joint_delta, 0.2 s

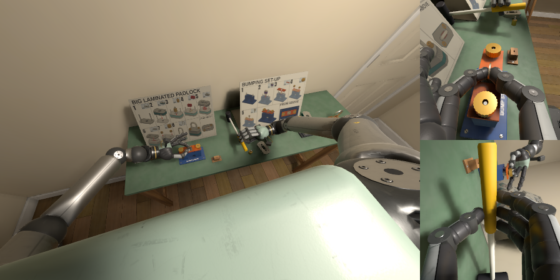R joints 48 56 -97 56 -13 80 37, 467 -309 928, 3 98 -19, 14 19 97, 12, tips 0 -15 145, 23 15 146, 0 14 147, -23 14 147. L joints 26 36 -49 87 -47 18 110, 482 -6 953, 6 -93 -35, -100 -5 -4, 0, tips 0 7 144, 23 -78 145, 0 -7 146, -23 -78 146. Torso joints 888. Base. Head -16 58. Camera 121 -21 1599, 50 -15 -85, -28 -96 0

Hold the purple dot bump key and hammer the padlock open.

R434505585493504568509488t500523489i500488495m500486494r500487495 L499501500502500500500500t500480489i500499500m500531480r500500500 B500500500 E501500
